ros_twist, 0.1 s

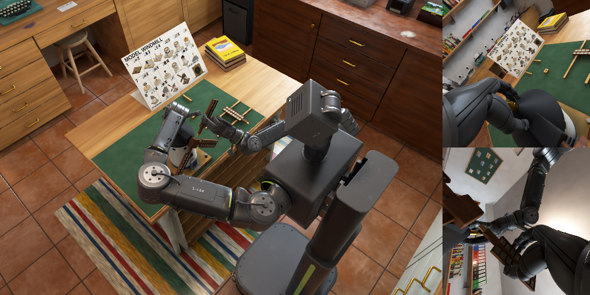R 493 5 305, 99 -10 13, -2 70 71, 30, tips 12 16 105, 20 59 105, 5 59 105, -9 36 47, -18 35 42. L 591 85 252, 1 0 -100, -94 34 -1, 40, tips 12 -14 104, 20 -65 105, 5 -67 105, -8 -34 53, -18 -33 48. Base. Camera -146 559 1226, 43 -42 -80, -73 -68 -3

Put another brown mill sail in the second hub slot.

right_twist: {linear: {x: -0.001, y: -0.002, z: -0.003}, angular: {x: 0.00, y: 0.00, z: 0.00}}
right_gripper: {position: 0.016}
right_thumb: {thumb_x: 0.000, thumb_y: 0.000, thumb_z: 0.000}
right_index: {index_x: 0.000, index_y: 0.000, index_z: 0.000}
right_middle: {middle_x: 0.000, middle_y: 0.000, middle_z: 0.000}
right_ring: {ring_x: 0.000, ring_y: 0.000, ring_z: 0.000}
right_little: {little_x: 0.000, little_y: 0.000, little_z: 0.000}
left_twist: {linear: {x: 0.000, y: 0.000, z: 0.000}, angular: {x: 0.00, y: 0.00, z: 0.00}}
left_gripper: {position: 0.025}
left_thumb: {thumb_x: 0.000, thumb_y: 0.000, thumb_z: 0.000}
left_index: {index_x: 0.000, index_y: 0.000, index_z: 0.000}
left_middle: {middle_x: 0.000, middle_y: 0.000, middle_z: 0.000}
left_ring: {ring_x: 0.000, ring_y: 0.000, ring_z: 0.000}
left_little: {little_x: 0.000, little_y: 0.000, little_z: 0.000}
cmd_vel: {linear: {x: 0.000, y: 0.000}, angular: {z: 0.00}}
